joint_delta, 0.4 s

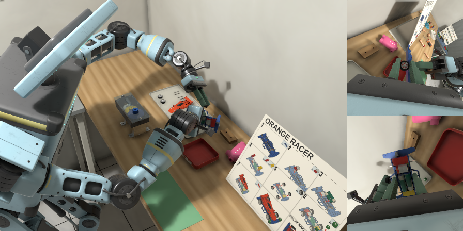R joints 76 -8 -47 72 -135 59 76, 591 195 162, 36 74 -57, -22 -52 -82, 39. L joints 117 62 -104 93 -43 33 -19, 607 255 199, 45 -72 -53, -50 -70 51, 24. Torso joints 431. Base. Camera 517 -883 1039, -3 78 -62, 100 2 -2

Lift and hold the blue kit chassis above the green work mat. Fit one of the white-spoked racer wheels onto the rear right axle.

R500500500499501500498491 L494479505497512489526491
